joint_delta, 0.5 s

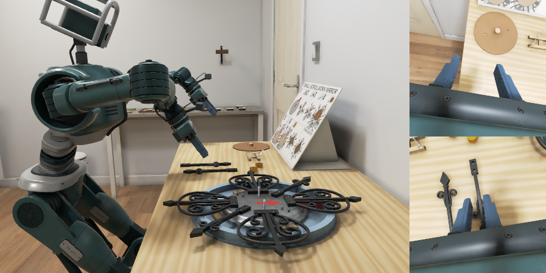R joints 102 33 -106 129 -123 80 99, 429 -86 868, 56 2 -83, 4 -100 1, 20. L joints 96 81 -87 126 -111 66 44, 473 324 945, 64 -6 -77, -9 -100 0, 59. Torso joints 287. Base. Camera 444 -1173 1148, -1 98 -20, 100 0 -3

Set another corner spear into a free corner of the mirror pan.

R489499495504486497506500 B500500500
